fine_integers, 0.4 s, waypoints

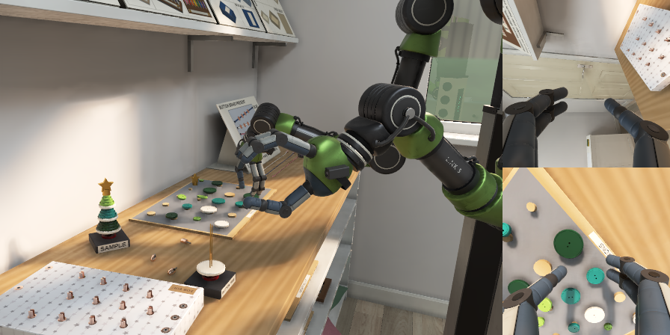R 506 -337 860, 0 0 -100, -58 82 0, 57, tips 0 -37 145, 12 37 147, -12 37 147. L 507 336 1093, 96 26 -13, -13 -3 -99, 53, tips 0 35 145, 12 -35 146, -12 -35 146. Base. Camera 512 907 1265, -1 -96 -26, -100 0 4
50572,-33653,86014,-9475,29945,16,5655,0,-3701,14536,1152,3658,14659,-1151,3670,14680,50660,33648,109265,-14274,10955,-9595,5304,0,3543,14531,1152,-3471,14640,-1152,-3471,14640,0,0,0

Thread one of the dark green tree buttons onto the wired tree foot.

49853,-37853,84842,-9744,29790,-14,5706,0,-3749,14536,1151,3620,14655,-1151,3694,14692,50661,33654,109264,-14278,10949,-9589,5326,0,3575,14530,1152,-3434,14619,-1151,-3434,14619,12,-7,-1
